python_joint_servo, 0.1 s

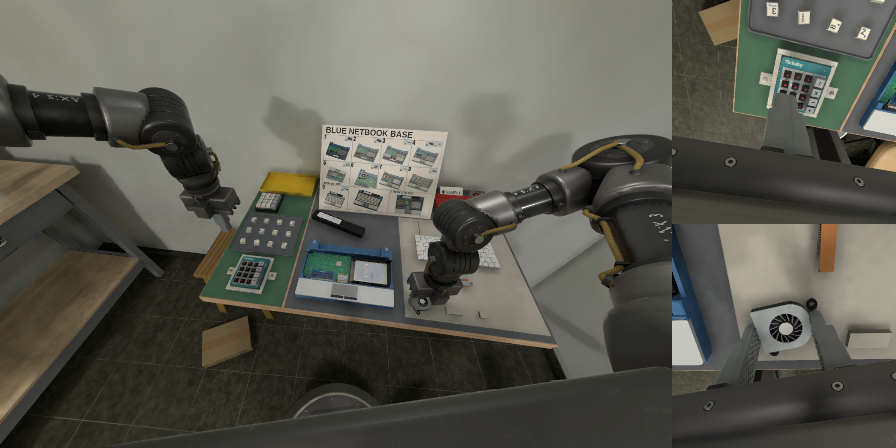R joints 92 40 -121 134 -67 -18 1, 355 -270 18, 0 0 -100, -3 -100 0, 49. L joints 115 26 -124 98 -64 19 -34, 549 237 166, 0 0 -100, -25 -97 0, 0. Torso joints 766. Base. Camera 129 -9 610, 67 -7 -74, -11 -99 0
right.servo_j([1.608, 0.704, -2.107, 2.333, -1.163, -0.323, 0.017])
right.gripper.move(0.049)
left.servo_j([2.006, 0.455, -2.171, 1.719, -1.122, 0.327, -0.601])
left.gripper.move(0.000)
torso.move(0.766)
base.move(0.000, 0.000, 0.000)

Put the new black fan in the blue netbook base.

right.servo_j([1.655, 0.702, -2.114, 2.362, -1.166, -0.292, 0.045])
right.gripper.move(0.039)
left.servo_j([2.010, 0.456, -2.170, 1.721, -1.124, 0.330, -0.601])
left.gripper.move(0.001)
torso.move(0.764)
